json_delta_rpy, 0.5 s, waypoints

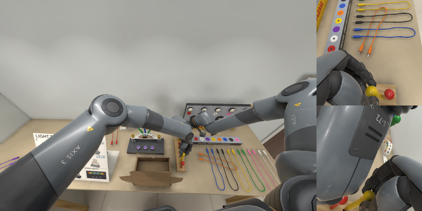R 503 -235 142, -2 0 -100, 43 90 0, 10, tips 17 33 123, 25 60 124, 6 58 124, -14 42 56. L 381 -208 146, -40 31 -86, -25 87 43, 12, tips 16 -32 123, 25 -62 124, 6 -59 124, -14 -43 57. Base. Camera 133 -14 782, 73 -13 -67, -17 -99 0

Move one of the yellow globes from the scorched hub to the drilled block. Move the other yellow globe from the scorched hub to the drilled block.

{"right": {"position": {"x": 0.0, "y": 0.0, "z": 0.1}, "grip": 0.00, "thumb": {"thumb_x": 2.7, "thumb_y": 15.1, "thumb_z": -5.0}, "index": {"index_x": -1.0, "index_y": -13.0, "index_z": -5.0}, "middle": {"middle_x": 0.0, "middle_y": -3.2, "middle_z": -1.2}, "ring": {"ring_x": 0.1, "ring_y": 0.0, "ring_z": -0.1}}, "left": {"position": {"x": 0.6, "y": 1.6, "z": -10.2}, "rotation": {"roll": -1.6, "pitch": 1.1, "yaw": -0.1}, "grip": 0.00, "thumb": {"thumb_x": 4.1, "thumb_y": -22.7, "thumb_z": -8.9}, "index": {"index_x": -2.0, "index_y": 19.2, "index_z": -8.0}, "middle": {"middle_x": 0.0, "middle_y": 5.0, "middle_z": -2.1}, "ring": {"ring_x": 0.1, "ring_y": -0.1, "ring_z": 0.0}}}
